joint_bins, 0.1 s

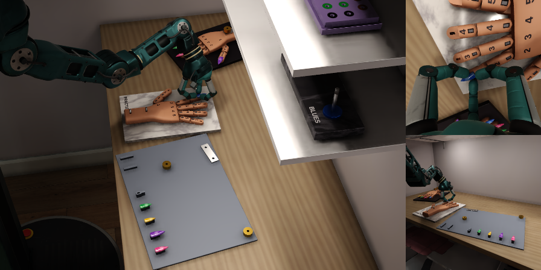R joints -34 45 53 -42 -91 -104, 572 234 27, 0 -5 -100, -69 72 -4, 16, tips 0 -18 136, 11 6 135, -15 9 136. Torso joints 610. Base. Camera 336 -1238 1389, 12 69 -72, 99 -16 0

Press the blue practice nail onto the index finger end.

128 127 131 128 127 127 30 128 128 128 129 129 128 128 128 128 128 128 128 128
